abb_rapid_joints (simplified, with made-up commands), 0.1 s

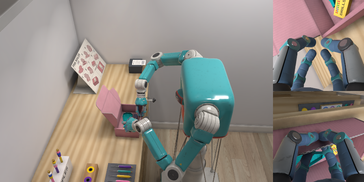R joints 50 48 -64 113 74 -62 24, 380 -94 909, 2 48 -88, 71 62 35, 2, tips 0 -8 121, 8 0 122, 0 7 122, -5 0 122. L joints 23 23 -24 123 39 -75 45, 455 83 1005, 52 -60 -60, -81 -13 -57, 16, tips 0 15 123, 15 0 123, 0 -15 123, -14 0 123. Torso joints 514. Base. Camera 268 1186 2196, 8 -76 -64, -100 -6 -5
T_ROB_R: MoveAbsJ [50.1,47.6,-63.6,113.3,73.8,-61.6,24.2], v10, fine, tool0;
T_ROB_R: g_MoveTo 1.9;
T_ROB_R: Set_thumb [0.0,-8.4,121.0];
T_ROB_R: Set_index [8.1,0.0,121.8];
T_ROB_R: Set_middle [0.0,6.9,122.1];
T_ROB_R: Set_ring [-5.5,0.0,122.3];
T_ROB_L: MoveAbsJ [23.2,23.2,-23.8,123.0,38.8,-75.0,44.5], v10, fine, tool0;
T_ROB_L: g_MoveTo 15.9;
T_ROB_L: Set_thumb [0.0,14.7,123.1];
T_ROB_L: Set_index [15.0,0.0,123.2];
T_ROB_L: Set_middle [0.0,-14.6,123.0];
T_ROB_L: Set_ring [-14.2,0.0,123.4];
Set_torso [514.0];
Set_base [0.0,0.0,0.0];

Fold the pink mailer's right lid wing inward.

T_ROB_R: MoveAbsJ [49.5,46.3,-64.9,111.4,73.3,-61.6,23.3], v100, fine, tool0;
T_ROB_R: g_MoveTo 0.0;
T_ROB_R: Set_thumb [0.0,16.7,100.5];
T_ROB_R: Set_index [-28.0,0.0,85.6];
T_ROB_R: Set_middle [0.0,-29.1,85.4];
T_ROB_R: Set_ring [32.1,0.0,83.3];
T_ROB_L: MoveAbsJ [23.4,23.2,-23.8,122.6,39.0,-74.9,44.4], v20, fine, tool0;
T_ROB_L: g_MoveTo 15.7;
T_ROB_L: Set_index [14.9,0.0,123.6];
T_ROB_L: Set_middle [0.0,-14.5,123.0];
T_ROB_L: Set_ring [-14.1,0.0,123.5];
Set_base [0.2,0.0,0.0];
